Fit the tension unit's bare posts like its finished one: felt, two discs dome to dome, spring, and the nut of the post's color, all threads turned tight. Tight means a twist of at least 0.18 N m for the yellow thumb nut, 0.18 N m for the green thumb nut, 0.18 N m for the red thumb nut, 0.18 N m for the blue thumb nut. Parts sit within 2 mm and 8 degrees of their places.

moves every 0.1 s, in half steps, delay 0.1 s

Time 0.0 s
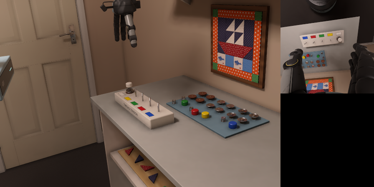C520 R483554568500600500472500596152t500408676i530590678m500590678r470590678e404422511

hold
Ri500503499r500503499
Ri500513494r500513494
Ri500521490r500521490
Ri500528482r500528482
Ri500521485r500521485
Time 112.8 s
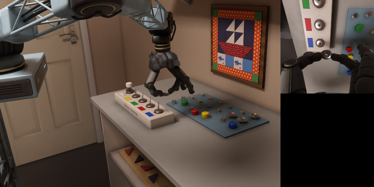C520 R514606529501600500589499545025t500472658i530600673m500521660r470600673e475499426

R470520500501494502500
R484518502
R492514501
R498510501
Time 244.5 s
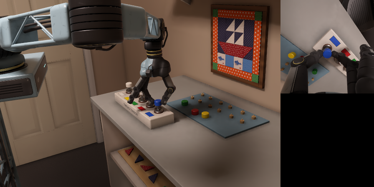C520 R509610528500600500413500549024t500475676i530605672m500523678r470607671e475516421

R498498501500580500500e499500498
R499498498500580500500
R499498498502580499500i500497501r500499500e497496499
R500498500500580500500i500496502r500501499e499498498
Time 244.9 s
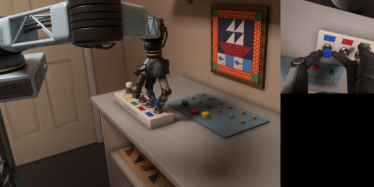C520 R509610528500600500455500589024t500476676i530602673m500523678r470602674e475515421

R500498500501580502500
R500500500500580500500i500496502r500498501e501494502
R498498501500580500500
R500498500500580500500e500498500
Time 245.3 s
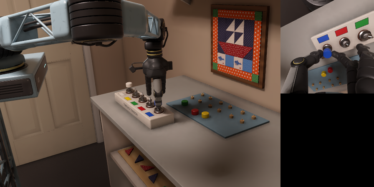C520 R509610528500600500505500600024t500476676i530598675m500523678r470603673e475515421

R500498500500580500500
R500498500500582500500i500498500r500498500e500498500
R500498500500582500500
R500498500502580499500r500498501e497494499
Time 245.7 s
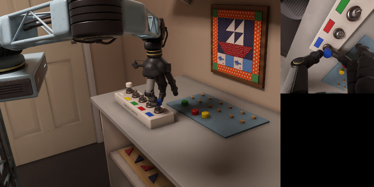C520 R509610528500600500566500575024t500476676i530595676m500523678r470599675e475513422

R500498500500580500500r500496502e500496500
R500498500500580500500
R500500500500580500500e498490501
R499498498500580500500e497496499
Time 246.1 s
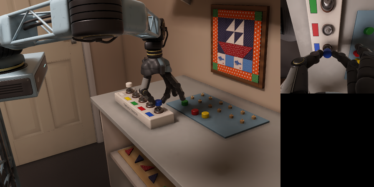C520 R509610529500600500597500526024t500476676i530595676m500523678r470595676e475511422

R499498498500580500500
R500498500500580500500e501492502
R500498500500580500500e500496500
R499498498500582500500e500498500
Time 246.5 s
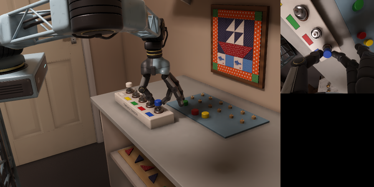C520 R509610529500600500595500468024t500476676i530595676m500523678r470595677e475511422

R499498498500582500500
R499498498500580500500e498490501
R499498498500580500500
R499498498500580500500e498492501
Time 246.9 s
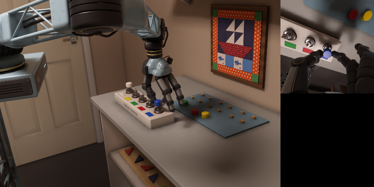C520 R509610528500600500560500420024t500476676i530595676m500523678r470595677e475508423

R499498498500580500500e497492499
R499498498500576500500e498492501
R499498498500548500500
R499498498500518500500
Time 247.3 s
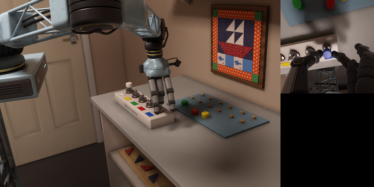C520 R509610528500600500509500400024t500475676i530595676m500522678r470595677e475507423

hold
hold
R498498501500494500500t500507498m500490497
R498498501500488500500t500502499m500496499
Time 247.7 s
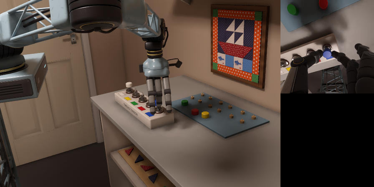C520 R509610528500600500506500400024t500475676i530595676m500522678r470595677e475507423

R500498500500474500500t500499500m500501500e501508497
R500498500500458500500
R500500500500438500500t500499500e499504498
R498500501500424500500t500499500m500501500e499508498
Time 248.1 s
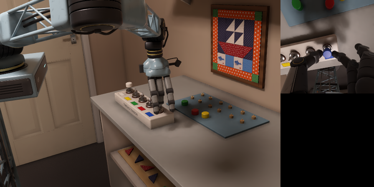C520 R509610528500600500529500404027t500473676i530595676m500524678r470595677e475508423

R498500501500418500500t500497500i500502499m500503500r500502499e501514497
R500500500500418500500t500496500m500504500
R500500500500418500500i500505498m500503500r500505497e499506498
R498500501500418500500i500514493m500501500r500516491e499508496
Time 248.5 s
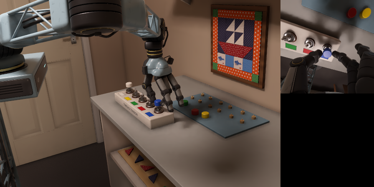C520 R509610528500600500578500437033t500471676i530596675m500527678r470596676e475509423

R498500501500418500500i500517491r500517490e501514497
R500500500500418500500i500516490r500516490
R500500500500418500500i500515489r500514490e499506496
R500500500500418500500i500512491r500512491e499506496
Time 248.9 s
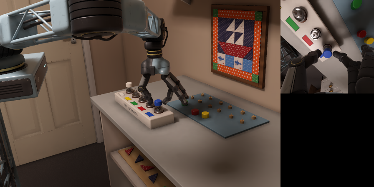C520 R509610528500600500600500493035t500469676i530613666m500528678r470613666e475511422

R500500500500418500500i500509493r500509493e502512499
R500500500500418500500
R498500501500418500500r500502498e499504496
R498500501499418498500i500501499e499510498
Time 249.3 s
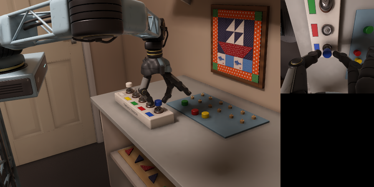C520 R509610528500600500586500551035t500469676i530624658m500528678r470624658e475512422

R500500500499418498500
R500500500500418500500e499504496
R500500500500418500500e499506498
R500500500500418500500e502512499
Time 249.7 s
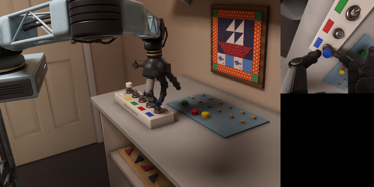C520 R509610529500600500548500587035t500469676i530624657m500528678r470624657e475513421

R500498500500418500500
R500500500500418500500e499502498
R499502498497418499500e499506498
R499500498497418499500
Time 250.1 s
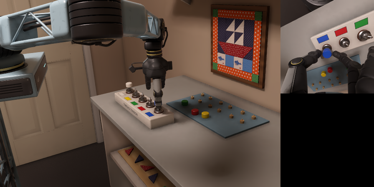C520 R509610528500600500482500598035t500469676i530624657m500528678r470624657e475515421

R500498500500418500500e499502498
R500500500500418500500e499508498
R502502499500418500500e502512499
R500500500500418500500e500504500
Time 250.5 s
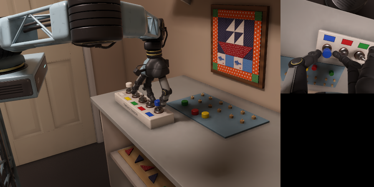C520 R509610528500600500429500571035t500469676i530624657m500528678r470624657e475516420

R500500500500418500500e500502500
R499502498500418500500e500506500
R500498500500418500500e500502500
R500500500500418500500e499502498
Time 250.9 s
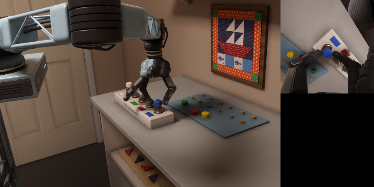C520 R509610528500600500402500518035t500469676i530624657m500528678r470624657e475517420

R500500500499418498500e501504502
R502500499499418498500e501504502
R500500500500418500500e501504502
R501500502500418500500e503506503
